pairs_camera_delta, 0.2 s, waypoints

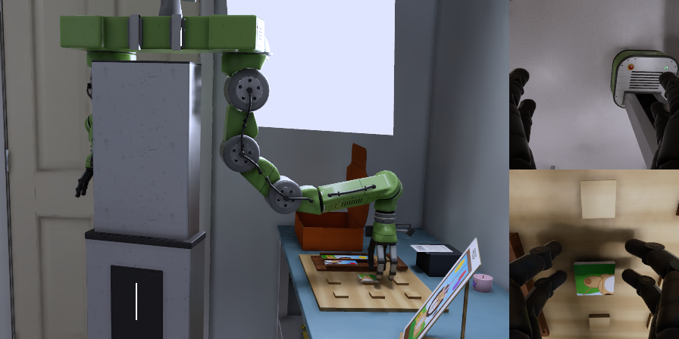R 372 298 1588, -3 99 14, 4 14 -99, 63, tips 18 -39 147, 18 40 147, -18 39 147, -18 -39 147. L -544 88 1896, -3 99 14, 97 6 -23, 126, tips 18 74 147, 18 -74 147, -18 -74 147, -18 74 147. Base. Camera 560, 3 -99 -14

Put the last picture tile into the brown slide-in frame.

R: position x=+0 y=+13 z=+3 rotation rx=+0.1 ry=-0.3 rz=-0.1 grip=-1 thumb thumb_x=+0 thumb_y=-1 thumb_z=+0 index index_x=+0 index_y=+1 index_z=+0 middle middle_x=+0 middle_y=+0 middle_z=+0 ring ring_x=+0 ring_y=-1 ring_z=+0 | L: position x=+0 y=+0 z=+0 rotation rx=+0.0 ry=+0.0 rz=+0.0 | base forward=+0 left=+0 turn_left=+0.0
